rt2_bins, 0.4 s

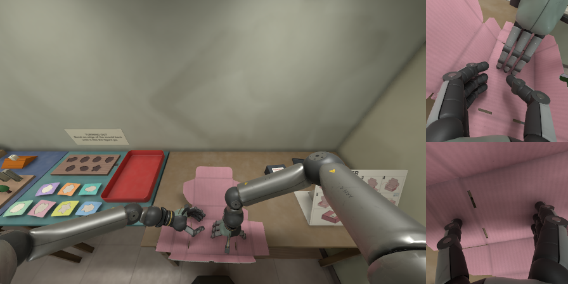R 357 -74 17, 2 0 -100, 16 99 1, 126, tips 0 -76 145, 23 74 146, 0 74 147, -23 74 146. L 392 60 60, 9 -82 -57, -97 -19 12, 33, tips 0 26 145, 23 -23 147, 0 -24 147, -23 -25 147. Base. Head 0 41. Camera 136 1 802, 75 0 -66, 0 -100 0

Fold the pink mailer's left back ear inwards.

0 128 128 128 128 128 128 19 128 128 128 128 128 128 128 128 128 128 128 128 130 126 127 128 128 131 187 128 128 128 128 128 128 128 128 128 128 128 128 128 128 128 128 128
